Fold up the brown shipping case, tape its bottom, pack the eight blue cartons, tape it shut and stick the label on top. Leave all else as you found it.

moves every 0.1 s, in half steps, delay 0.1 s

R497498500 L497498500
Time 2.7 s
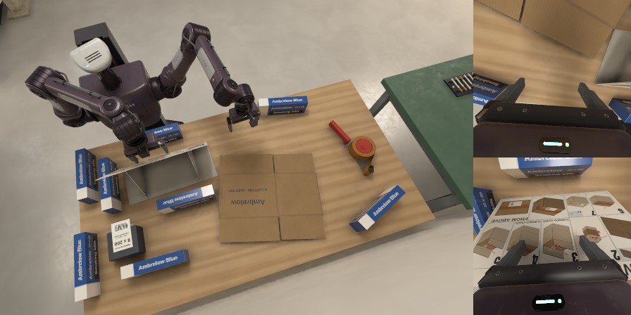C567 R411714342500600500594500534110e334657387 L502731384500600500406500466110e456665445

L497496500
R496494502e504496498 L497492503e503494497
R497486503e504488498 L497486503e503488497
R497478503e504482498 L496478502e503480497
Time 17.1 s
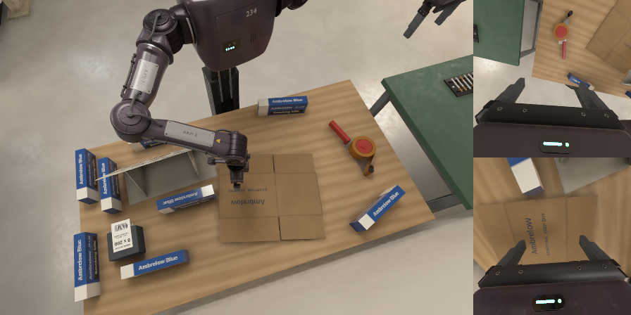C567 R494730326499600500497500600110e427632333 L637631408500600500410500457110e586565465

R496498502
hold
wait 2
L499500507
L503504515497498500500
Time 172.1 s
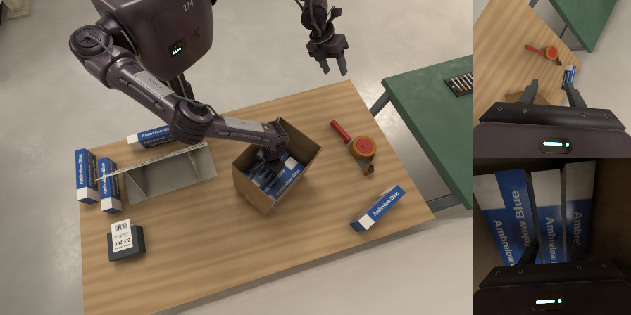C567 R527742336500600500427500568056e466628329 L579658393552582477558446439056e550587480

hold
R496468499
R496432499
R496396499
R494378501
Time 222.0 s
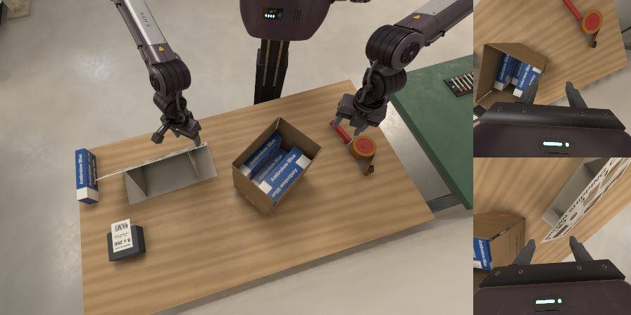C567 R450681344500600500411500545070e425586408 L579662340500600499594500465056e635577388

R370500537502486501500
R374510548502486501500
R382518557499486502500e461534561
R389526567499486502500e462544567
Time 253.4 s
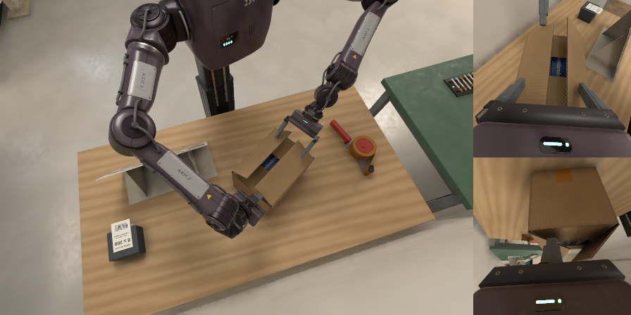C567 R514707298549571552427500568000e435616317 L543700345452570448426500568109e611625444

R484398487e490440502 L498396506e509456505
R497402500 L501392506e505452504
R500424503 L500394503
R500450503 L499404502
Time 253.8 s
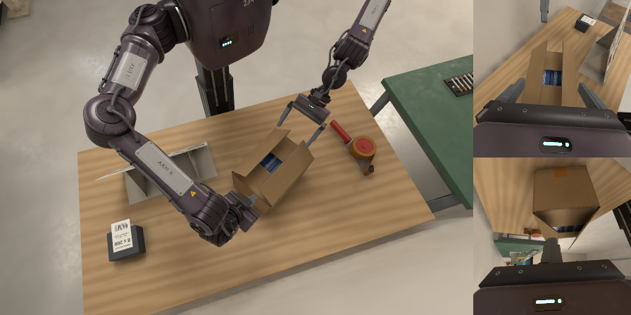C567 R510686294549571551427500569000e429604318 L543677345452570448427501568109e612615447

R499474502 L500424500
R499492502 L499450502
L497474500
hold
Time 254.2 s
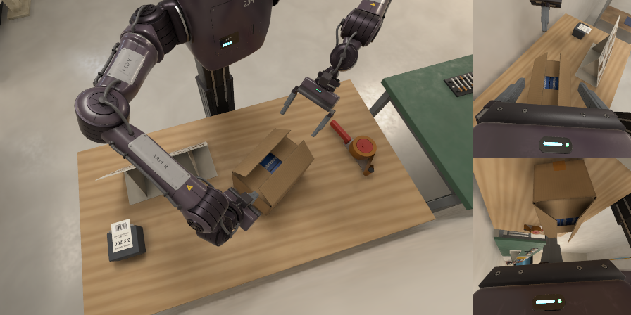C567 R510680294548571552427500568000e428601318 L543661345452571448427500568109e612610448

hold
R499498504 L499500504
hold
B501505501
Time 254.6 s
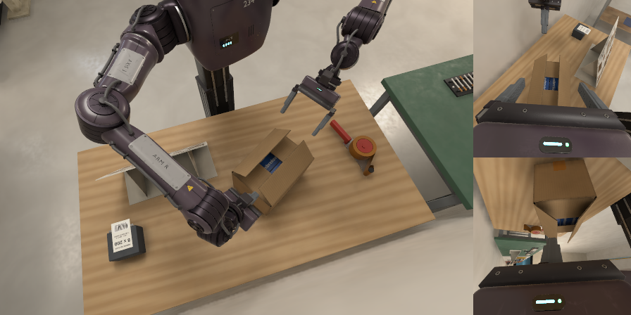C567 R510680294548571552427500568000e428601318 L543660345452571448427500568109e612609448

B503515504
B505525507
B507534509
B509543511
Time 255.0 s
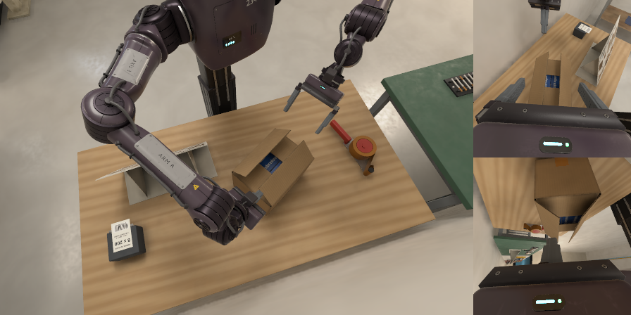C567 R515680296548570552426500568000e435601320 L547660347453571448426501567109e618610451

B510550513
B510555515
B511558516
B511559516
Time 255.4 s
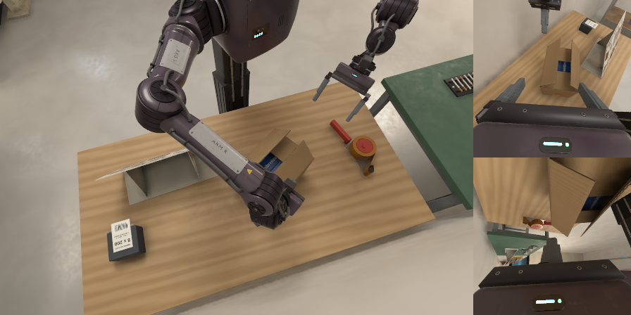C567 R543680305546571554424500565000e460601326 L573660358455571446423500564109e637610465

B511558515
B511556515
B510553514
B509547513
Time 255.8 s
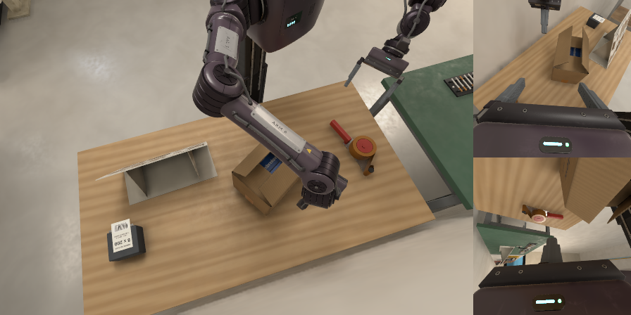C567 R573680318543571556421500561000e490601334 L601660372457570443420500561109e660609481

B508539511
B506531508
B504521505
B502511503
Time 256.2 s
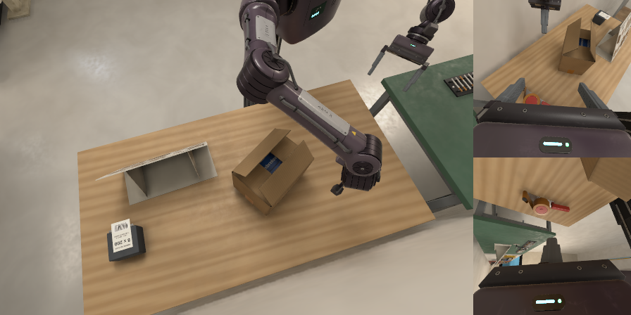C567 R595680328541571557419500558000e510601341 L621660383459570442418500558109e675609493

hold
hold
hold
hold
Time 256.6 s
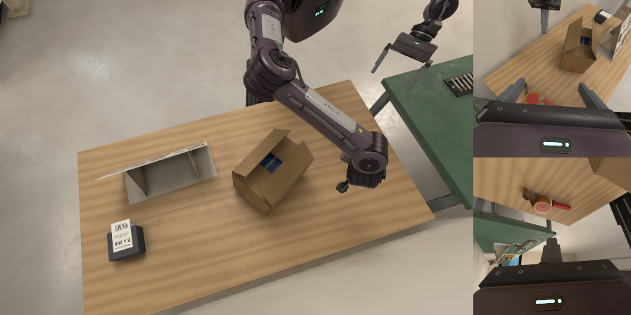C567 R597680329541571558418500558000e513601342 L623660384459571442418500558109e678609495

hold
hold
hold
hold
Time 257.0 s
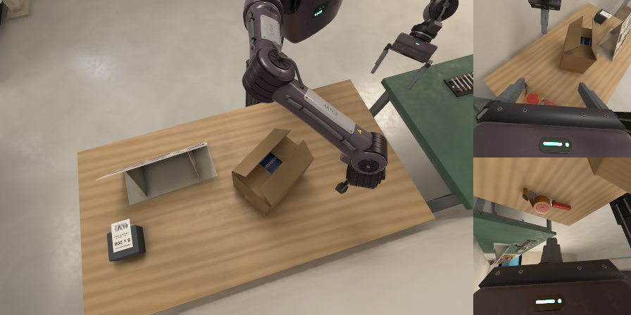C567 R597680329541571558418500558000e513601342 L623660384459570442418500557109e678610495

hold
hold
R493516525493492499540
R487536548484484497540
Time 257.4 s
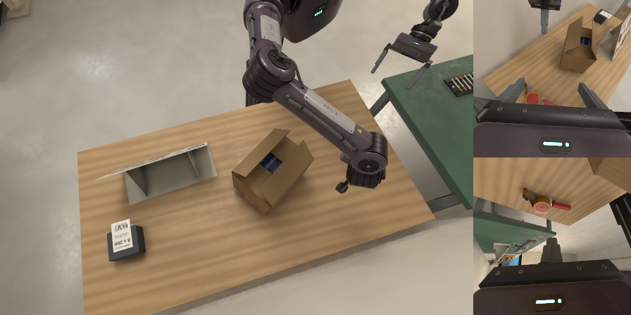C567 R597680329541571558418500558000e513601342 L623660384459571442418500557109e678610495

R480554569477478497540
R475564582471472497540
R471572590468470498540
R473574591467468496528
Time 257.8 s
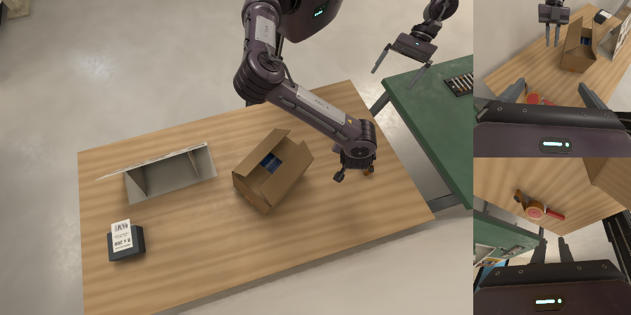C567 R594691343533579552410510543032e507603343 L623660384459571442418500557109e678610495

R481578590467466496500e510524498
R495582586467464499500
R515584577466462501500
R536584567468460502500
